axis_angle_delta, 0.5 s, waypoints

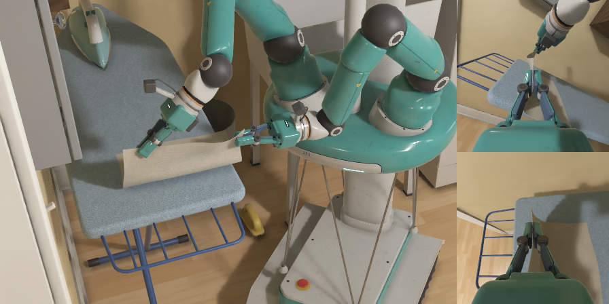R 642 -272 1002, 57 -51 -64, -70 -71 -7, 2. L 490 -114 971, 76 -64 12, -63 -66 41, 2. Camera 1719 551 1996, -69 -39 -60, -45 89 -6

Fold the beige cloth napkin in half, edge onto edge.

right position: -3.2 -3.3 0.4; rotation: 0.71 -0.70 0.01 13.8; gripper: 0.0
left position: -2.5 -2.5 0.2; rotation: 0.61 -0.72 -0.34 22.2; gripper: 0.1
